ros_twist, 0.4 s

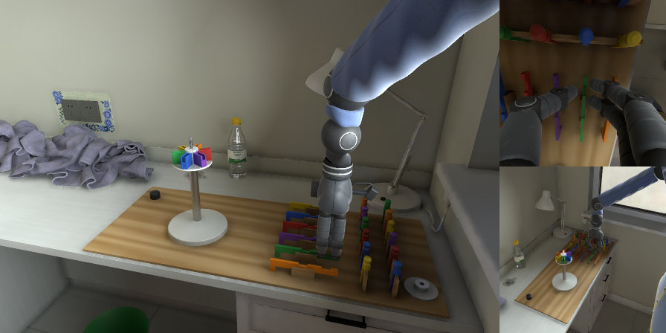R 623 -617 63, 0 0 -100, -100 1 0, 17, tips 0 -21 176, 15 19 178, -15 19 178. Base. Camera -56 -615 558, 88 24 -41, 25 -97 -1

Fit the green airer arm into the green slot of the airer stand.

twist: {linear: {x: 0.000, y: 0.000, z: -0.051}, angular: {x: 0.00, y: 0.00, z: 0.00}}
gripper: {position: 0.017}
thumb: {thumb_x: 0.000, thumb_y: 0.000, thumb_z: 0.000}
index: {index_x: 0.000, index_y: 0.000, index_z: 0.000}
middle: {middle_x: 0.000, middle_y: 0.000, middle_z: 0.000}
cmd_vel: {linear: {x: 0.000, y: 0.000}, angular: {z: 0.000}}
